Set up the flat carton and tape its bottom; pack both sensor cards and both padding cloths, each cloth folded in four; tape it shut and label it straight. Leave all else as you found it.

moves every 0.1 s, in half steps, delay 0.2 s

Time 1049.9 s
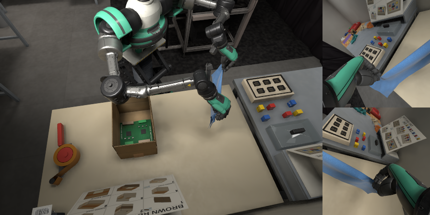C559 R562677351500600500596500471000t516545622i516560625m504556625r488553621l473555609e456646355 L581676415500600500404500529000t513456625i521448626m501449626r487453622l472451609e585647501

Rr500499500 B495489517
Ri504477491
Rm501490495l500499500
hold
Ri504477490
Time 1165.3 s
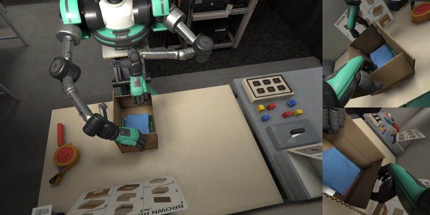C559 R470690317502599486599500516046t515516624i521577625m504577625r488578621l472579609e396648383 L468691378499599511487489599031t515476624i521431626m504430625r487430621l473428609e548651421

R499496513500504500500 L501502490
R498496514i500501500 L502502491t500498500
R498498514 L502502494t500497500
R499500513 L501502496t500496500
R499500513501500498500 L501502496t500495499
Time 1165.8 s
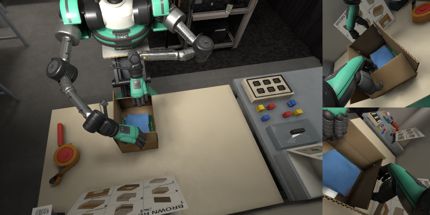C559 R469689320502599486599500513046t515516624i520577625m504577625r488578621l472579609e392649383 L469692376498599511487489599034t515479625i521431626m504430625r487430621l473428609e548651421

R498500514 Lt500493499
R498500514 L500500497
R500502516502498501500 L500500497t500492499
R500502516 L501500496t501492499
R498502514i502500501 Lt501491499
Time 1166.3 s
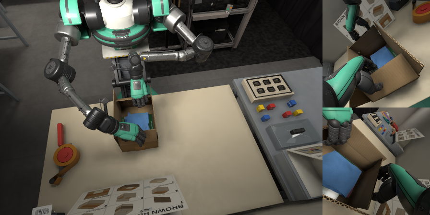C559 R469689323502599487599499512046t515516624i520578625m504577625r488578621l472579609e389651384 L469692375499599511487489599034t515479625i521431626m504430625r487430621l473428609e548651421

R499502513 L500500497t501491498
R500504516503498500500 L500500497t501491498
R500506516i503499500 L500500497t501491498
R500508516 L500500497
R500510516 L500502497t501492499
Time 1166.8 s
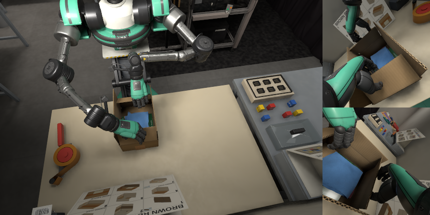C559 R469689326502599488599499512046t515516624i520577626m504577625r488578621l472579609e387652384 L469692374499599511487489599031t515477624i521431626m504430625r487430621l473428609e548651421

R500510516
R499508513503498503500 L500500497
R501508511
R501506508 L500500497
R499506507
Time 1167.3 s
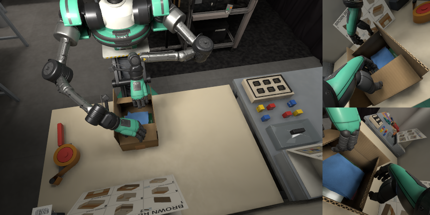C559 R469691328502599489599499512046t515516624i521577626m504577625r488578621l472579609e385654385 L469692374499599511487489599031t515476624i521431626m504430625r487430621l473428609e548651421

Ri503501500 L501500498
hold
hold
Ri502501500
hold
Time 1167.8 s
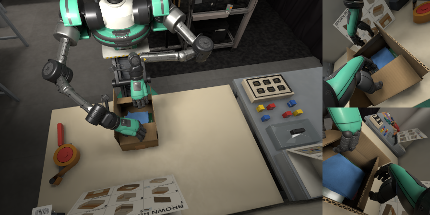C559 R469691329502599489599500512046t515516624i522577625m504577625r488578621l472579609e385654385 L469692374499599511487489599031t515476625i521431626m504430625r487430621l473428609e548651421

R501504508 Lt500493498
R501508511
R499510513i501501500
R498510514502496501500i501502500
R498510514
R499512513
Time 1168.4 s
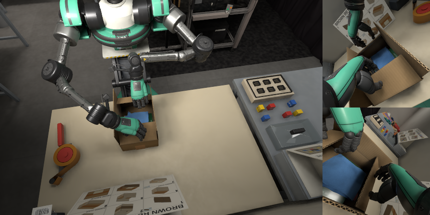C559 R469692330502599489599500513046t515516624i521576625m504577625r488578621l472579609e384655385 L469692374499599511487489599030t515475624i521431626m504430625r487430621l473428609e548651421

R499512513e493500502 Lt500494499
R499512513
R499510510502498501500
R499514510
R501514511503498500500 Lt500495500
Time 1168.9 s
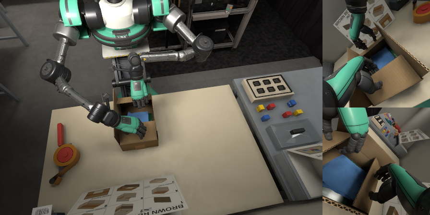C559 R469694333502599489599500514046t515516624i521577625m504577625r488578621l472579609e382655386 L469692374499599511487489599030t515475624i521431626m504430625r487430621l473428609e548651421

R501514511
R501514508i501502501
R502514507
R503514508 Lt500496499
R503514508
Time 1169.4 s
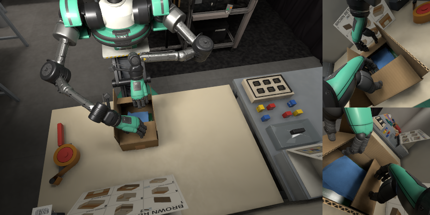C559 R469697335502600490599499514046t515516624i521577625m504577625r488578621l472579609e381657386 L469692374499599511487489599029t515475625i521431626m504430625r487430621l473428609e548651421

R502516507503500503500
R500516506 Lt500497499
R502516507i501503500
R502516507499498502500
R502516504
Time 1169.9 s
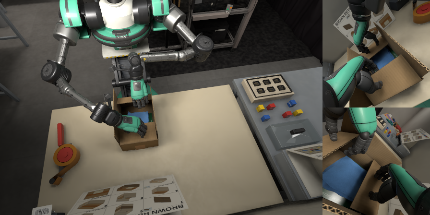C559 R469699337502600492599499514046t515516624i521577626m504577625r488578621l472579609e381658387 L469692374499599511487489599030t515475624i521431626m504430625r487430621l473428609e548651421

R502516504 Lt500497500
R502514504
R502512504
R502508501i500501500 Lt500497500
hold
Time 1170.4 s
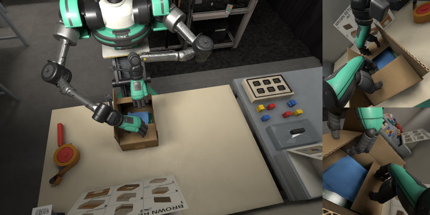C559 R469702338502600491599500515046t515516624i522578625m504577625r488578621l472579609e380660387 L469692374498599511487489599030t515475624i521431626m504430625r487430621l473428609e548651421

Rt500501500i499500500
Lt500498499
hold
R501498498
R500488497i499499501
R502476494t501501501 L503500500497498500500
R502468491t501500500 L503498500t499500500i500498499m500498500r500498500l500498500
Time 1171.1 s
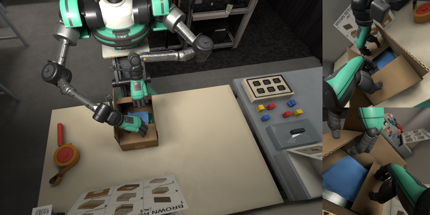C559 R470702338502600491599500515046t515516624i521578625m504577625r488578621l472579609e380660387 L469692374499599511487489599030t515476624i521431626m504430625r487430621l473428609e548651421

R502464489i500499500 L503496500496498499500t500501500
R500462484502498501500 L501494498493500499500i500498500
R500462482 L501494496491500498500t500502500i500497500m500497500r500497500l500498500
R499462480503498500500i501499499 L502494494491500498500t499502500
R499464483503496500500 L501492493491500498500t499503500i500496500m500496500r500496500l500496500
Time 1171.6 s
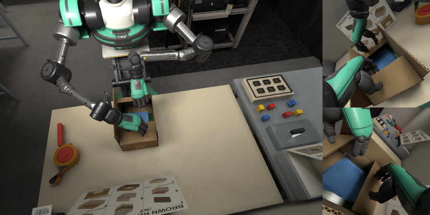C559 R470694336501600492599500515046t515517624i520577626m504577625r488578621l472579609e382656386 L469691374499600507486493599035t515478624i521429625m504429625r487428621l473426609e548651421

R495464485i500500499 L501492493493500499500i500498500m500498500r500498500l499498500
R491464492502496501500i500501500 L501492493493500499500t500504500i500495500m500495500r500496500l499495500
R489462498e497476495 L501494493493500499500t500502500i500498500m500498500r500498500l500498500
R485460502502498501500 L501494493493500499500t500506499i500494500m500494500r500494500l500494500
R479458506503498500500 L502492491493500499500t500502499i500498500m500498500r500498500l500498500
